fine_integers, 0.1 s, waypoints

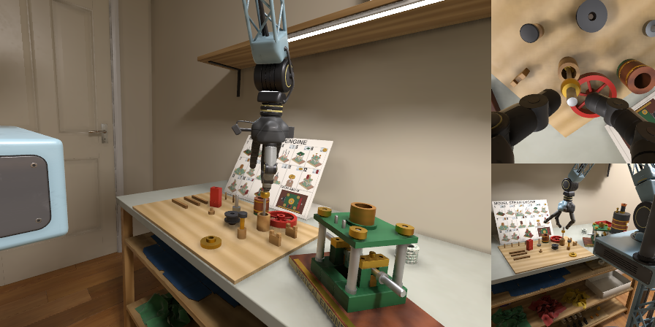R 660 49 956, 4 5 -100, 71 70 7, 26, tips 0 -26 175, 30 125 157, 0 23 178, -30 124 158. Camera 132 -349 1096, 73 66 -15, 68 -74 5
66033,4936,95558,12010,28786,1019,2554,0,-2551,17548,3034,12466,15693,0,2333,17778,-3034,12383,15784

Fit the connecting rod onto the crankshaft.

66015,4963,95490,12002,28764,1024,1801,0,-2151,17548,3034,12509,15677,0,1933,17778,-3034,12523,15724
